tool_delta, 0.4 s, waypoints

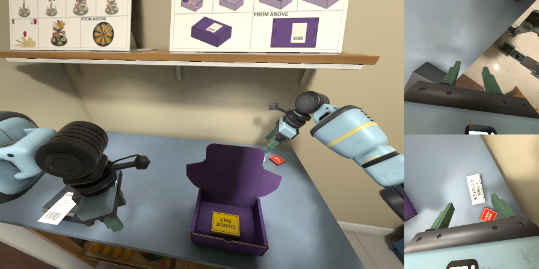R 276 356 454, -36 91 18, 45 0 89, 85. L -206 351 168, -2 100 -1, 34 0 -94, 50. Base. Camera 466, 0 56 83, 100 0 0

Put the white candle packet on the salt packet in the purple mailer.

R500498498500500500500 L499502499500500500500 B516496512
